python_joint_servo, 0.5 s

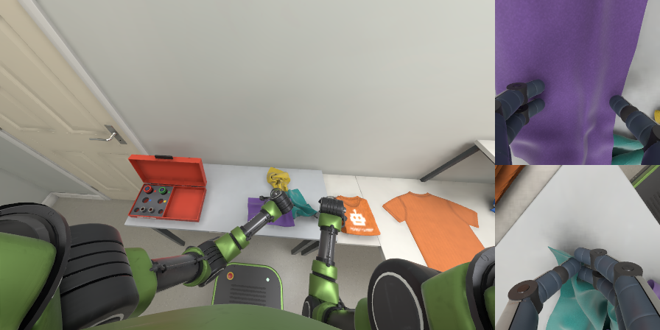R joints 14 -13 112 -17 -64 -154, 427 -339 50, 0 0 -100, -79 62 0, 0, tips 0 -5 145, 12 5 148, -12 6 147. L joints -47 11 83 -31 -67 -127, 461 -108 25, 0 0 -100, 100 1 0, 72, tips 0 45 146, 12 -44 147, -12 -44 147. Torso joints 685. Base. Camera 106 5 881, 59 5 -81, 8 -100 0
right.servo_j([0.247, -0.218, 1.962, -0.298, -1.109, -2.680])
right.gripper.move(0.000)
right.move_thumb(0.000, -0.005, 0.145)
right.move_index(0.012, 0.005, 0.148)
right.move_middle(-0.012, 0.006, 0.147)
left.servo_j([-0.819, 0.188, 1.443, -0.547, -1.172, -2.213])
left.gripper.move(0.072)
left.move_thumb(0.000, 0.045, 0.146)
left.move_index(0.012, -0.044, 0.147)
left.move_middle(-0.012, -0.044, 0.147)
torso.move(0.685)
base.move(0.000, 0.000, 0.000)

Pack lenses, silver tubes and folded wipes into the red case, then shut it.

right.servo_j([0.247, -0.217, 1.961, -0.297, -1.109, -2.680])
right.move_thumb(0.000, 0.016, 0.133)
right.move_index(0.012, -0.014, 0.138)
right.move_middle(-0.012, -0.011, 0.138)
left.servo_j([-0.819, 0.188, 1.422, -0.551, -1.154, -2.202])
